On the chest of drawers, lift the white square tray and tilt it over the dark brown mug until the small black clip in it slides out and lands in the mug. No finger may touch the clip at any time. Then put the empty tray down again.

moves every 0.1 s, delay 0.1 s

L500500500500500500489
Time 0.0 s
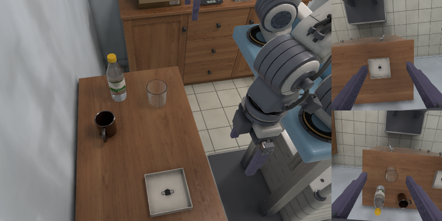C552 R516610436500600500518500402080e587528440 L537624319500600500518500402080e597528347

L490506498501500497500
L474517494501500492488
L460530491502500488500
L452541489502500486489
L453549489503500486500
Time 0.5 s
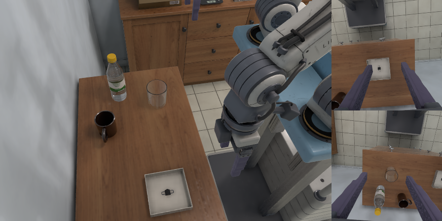C552 R515610436500600500518500402080e587528440 L527631316511599502518500402048e579532340

L455554490503500487489
L458559491502500487500
L462562492502500488493
L466564492502500488500
L469566493502500488500
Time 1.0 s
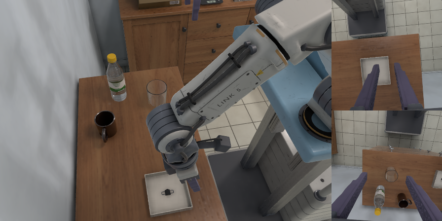C552 R515610436500600500518500402080e587528440 L511653313529596506518500402030e548550330

L473568494502500488500
L477570495502500488500
L484568496502500488500
L490564497502500488500
L495550499502500491500
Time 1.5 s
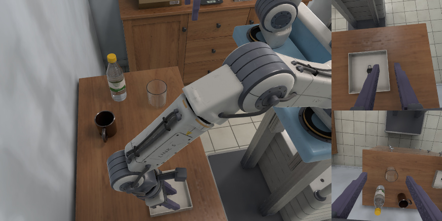C552 R515610436500600500518500402080e587528440 L502680310545589509519500402030e529578324

L498531500
L500514500500500498500
L500505500
hold
hold
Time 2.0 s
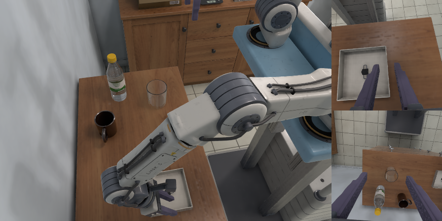C552 R515610436500600500518500402080e587528440 L502687310549587509519500402030e525587323

L500502500
L499513500
L499525500
L499531500
L499530500
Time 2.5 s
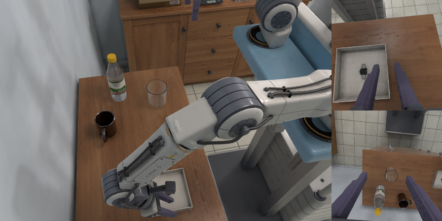C552 R515610436500600500518500402080e587528440 L501693310549587509519500402030e524592323

L499524500
L500519500
L500512500
hold
hold
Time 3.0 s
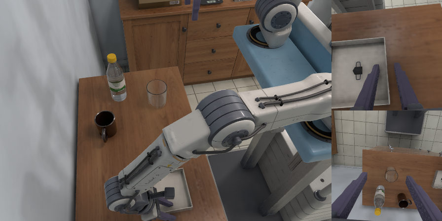C552 R515610436500600500518500402080e587528440 L501700310549587509519500402030e523598323

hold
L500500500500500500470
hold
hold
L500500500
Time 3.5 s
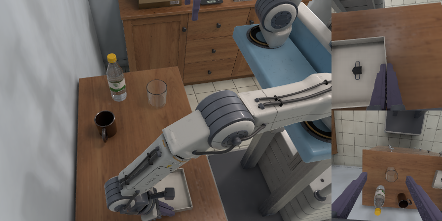C552 R515610436500600500518500402080e587528440 L501701310549587509519500402001e523598323

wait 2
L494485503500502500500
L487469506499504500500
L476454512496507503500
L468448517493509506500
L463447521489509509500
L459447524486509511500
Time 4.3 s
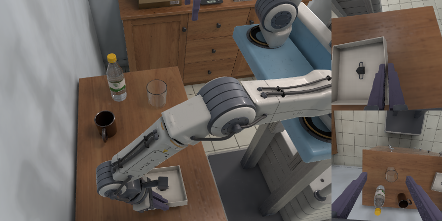C552 R515610436500600500518500402080e587528440 L494687314546589501511496401008e523588330

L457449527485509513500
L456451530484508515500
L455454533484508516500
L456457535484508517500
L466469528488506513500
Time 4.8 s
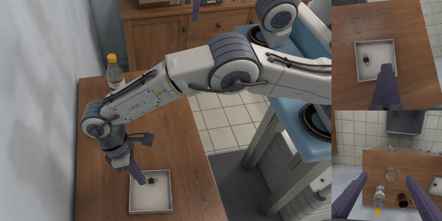C552 R516610436500600500518500402080e587528440 L477668325528593478503476403000e525577345

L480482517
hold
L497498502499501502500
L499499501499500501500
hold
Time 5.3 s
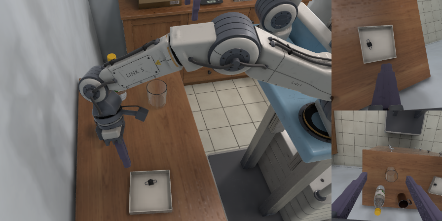C552 R515610436500600500518500402080e587528440 L470662330518593469501468405000e526574350

hold
hold
L511506486505499498511
L521513471509498496522
L529522459513497494500
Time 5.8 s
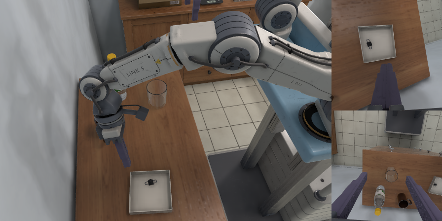C552 R515610436500600500518500402080e587528440 L471663329519594470501470405022e527574347

L532530456516497494508
L531539459517497493500
L528547464517497493500
L522551474515497494500
L515550484513497495500
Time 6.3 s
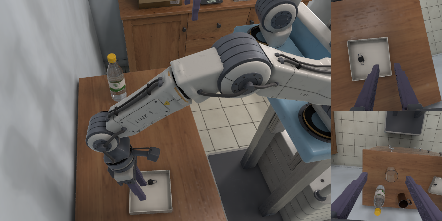C552 R516610436500600500518500402080e587528440 L483676313529595492504490401030e526580331

L508537492509498496500
hold
hold
hold
hold
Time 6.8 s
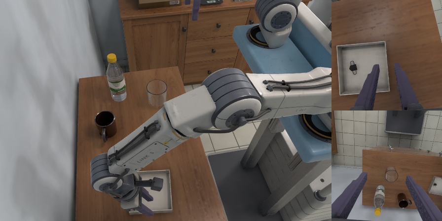C552 R516610436500600500518500402080e587528440 L485688310533594502506500400030e524588327

hold
L500513500
L500526500
L500533500
L499531500
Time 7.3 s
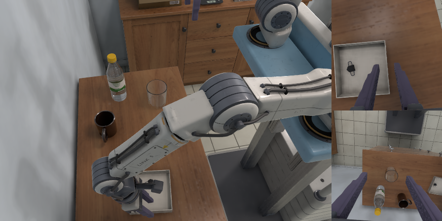C552 R515610436500600500518500402080e587528440 L485694310533594502506500400030e523593326

L500524501
L500519501
L500512500
L500506500
hold
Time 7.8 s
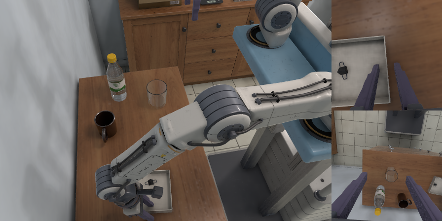C552 R515610436500600500518500402080e587528440 L485701310533594502506500400030e522598326

hold
L500500500500500500470
hold
hold
hold
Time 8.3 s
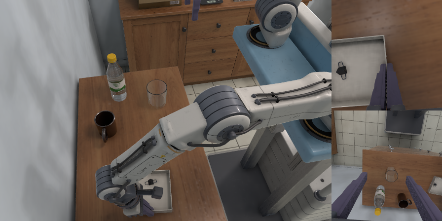C552 R515610436500600500518500402080e587528440 L485701310533594502505500400001e522598326

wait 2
L496483504500501500500
L490466508500502501500
L480451516498503503500
L472445522495504505500
L466445528491505508500
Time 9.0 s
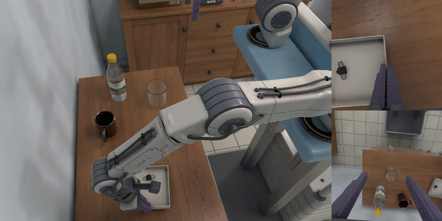C552 R516610436500600500518500402080e587528440 L482691313531595500503499400001e522591330

L462445532488505511500
L461447536486505514500
L459450539484504516500
L459453542484504518500
L459456544483504519500
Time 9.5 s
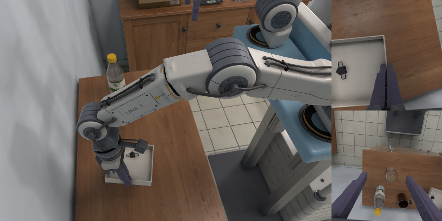C552 R515610436500600500518500402080e587528440 L467671326515597481499481402001e525578345

L460460546483504519500
L461463549483504520500
L462467550484504520500
L464471551484504520500
L466475551484503520500
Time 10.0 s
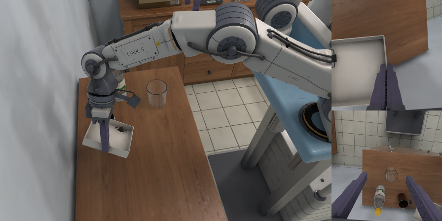C552 R515610436500600500518500402080e587528440 L451656344489591459502459409001e527574362

L469480551484503520500
L471483551484503521500
L475487548485504520500
L483491535490503515500
L491495521
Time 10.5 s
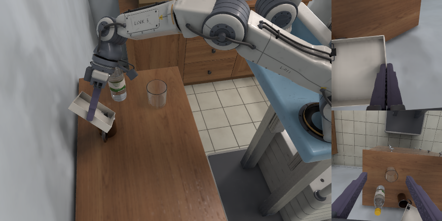C552 R515610436500600500518500402080e587528440 L440649363464573442511442419001e528581377

hold
L498499503
hold
hold
L501497501495503506500
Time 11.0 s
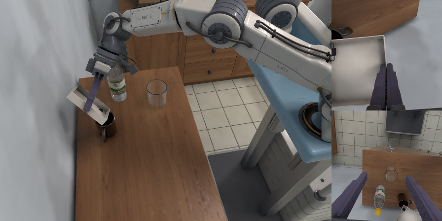C552 R515610436500600500518500402080e587528440 L438648367460570441513440421001e529582378

L501495503491507512500
L503494505488510516500
L504494507488512518500
L506496507489512519500
L507497507489512520500
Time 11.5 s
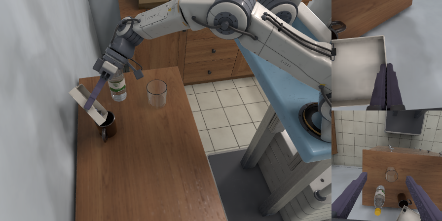C552 R515610436500600500518500402080e587528440 L439646368444554437517433427001e533575381

L508499507490512520500
L507500506490512521500
L508502507491513521500
L509503507492513522500
L512503507493513522500
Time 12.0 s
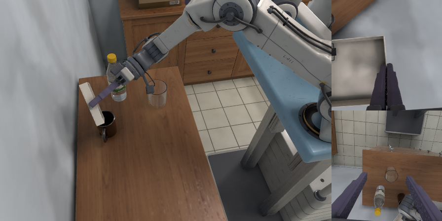C552 R515610436500600500518500402080e587528440 L442646370423526443525429434001e535575384

L515503507493512522500
L518504507494512522500
L520505507495512523500
L521507505496513523500
L521508503496512522500
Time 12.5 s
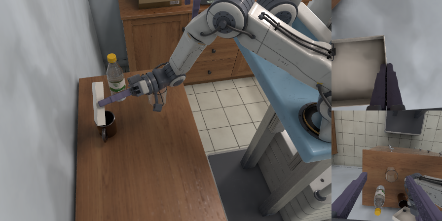C552 R515610436500600500518500402080e587528440 L448648373411497455535432435001e532585386

L515506501497509516500
L509504501
hold
hold
L500499500500500501500
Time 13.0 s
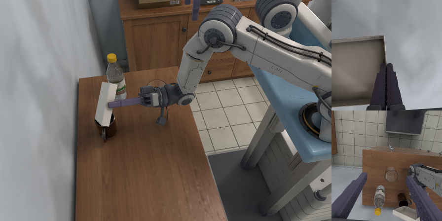C552 R515610436500600500518500402080e587528440 L453650373409480464540436434001e529592386

hold
hold
hold
hold
L495493498501497493500
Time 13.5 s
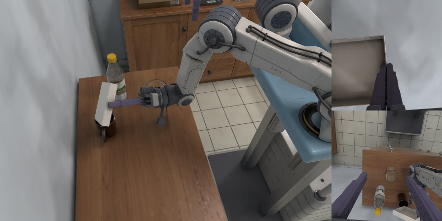C552 R515610436500600500518500402080e587528440 L453650373409479464540437434001e529592386

L490486497502494486500
L487482494504492480500
L489483491505491477500
L493486488506490476500
L497489484506490476500
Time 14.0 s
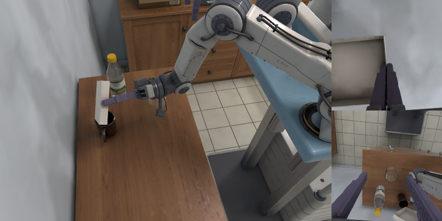C552 R515610436500600500518500402080e587528440 L449645371410500456532432435001e534576384

L502492481507490476500
L505494477507490477500
L509497474508490477500
L511499472509490477500
L514503470510490478500
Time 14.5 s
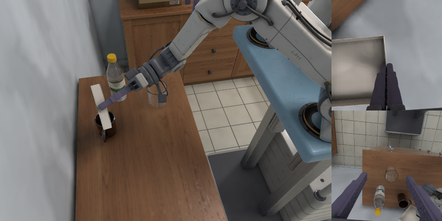C552 R515610436500600500518500402080e587528440 L450642363422531445519429432001e540562377

L517505468510490478500
L521509466511490478500
L523512465511490478500
L525515464512490479500
L527518463512490479500
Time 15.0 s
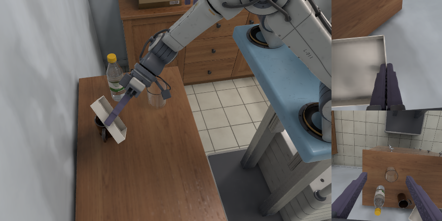C552 R516610436500600500518500402080e587528440 L457645349444560442508435424001e543555368

L528521463513490480500
L530525463514490480500
L532528463515491480500
L533530463515490480500
L534532464515490481500
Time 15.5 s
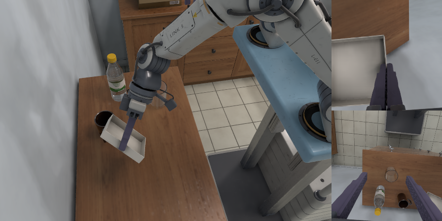C552 R515610436500600500518500402080e587528440 L469654335471581450503448414001e541554357

L534535466515490481500
L534538467516490482500
L535540469517490482500
L534542471517490483500
L534543474518490483500
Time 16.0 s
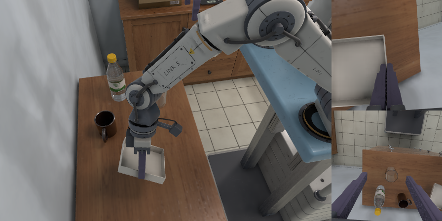C552 R515610436500600500518500402080e587528440 L482669321499594467505467406001e536560344

L533545477518490483500
L532547479519490484500
L530548483519491485500
L528547486518491486500
L523543490515493489500
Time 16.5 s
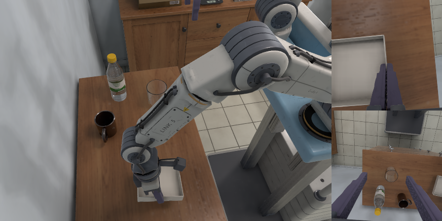C552 R515610436500600500518500402080e587528440 L495687313524597492512489401001e529574329

L518537493511494492500
L512529495
L507521497
L503513498
hold
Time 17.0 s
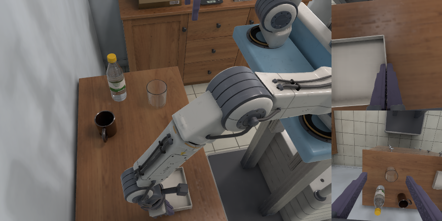C552 R515610436500600500518500402080e587528440 L501699310532595505518499402001e526584323

hold
hold
hold
L500500500500500500535
hold
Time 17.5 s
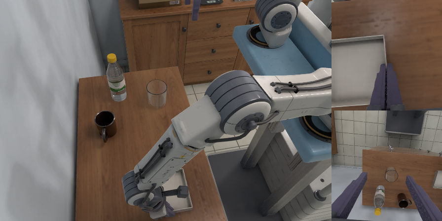C552 R515610436500600500518500402080e587528440 L501701310532595505518499402002e526586323

hold
hold
L500497500
L499481500
L498462500
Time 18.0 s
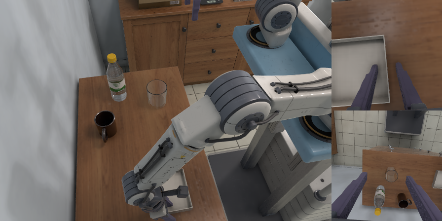C552 R515610436500600500518500402080e587528440 L501700310532595505518499402036e526585323

L496444500
L493434499
L490431499
L488435498
L491453499
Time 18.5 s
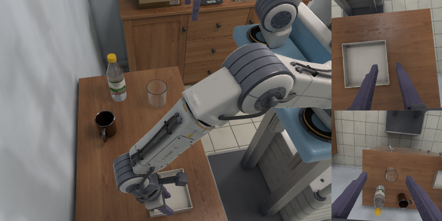C552 R516610436500600500518500402080e587528440 L498676309532595505518499402036e532570325

L495473499
hold
L499496500
hold
hold
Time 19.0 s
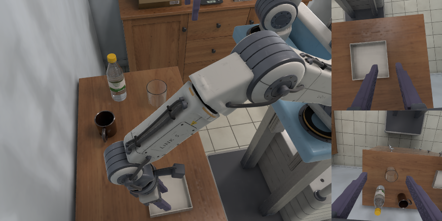C552 R515610436500600500518500402080e587528440 L496669309532595505518499402036e534568326

hold
hold
hold
hold
hold
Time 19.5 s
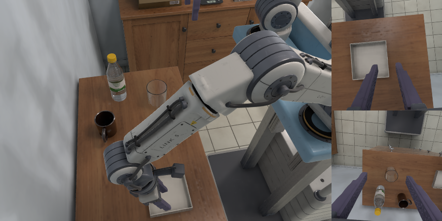C552 R515610436500600500518500402080e587528440 L496669309532595505518499402036e534568326

hold
hold
hold
hold
hold
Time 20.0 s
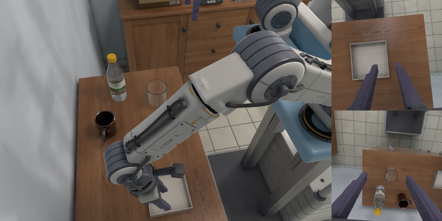C552 R515610436500600500518500402080e587528440 L496669309532595505518499402036e534568326

done
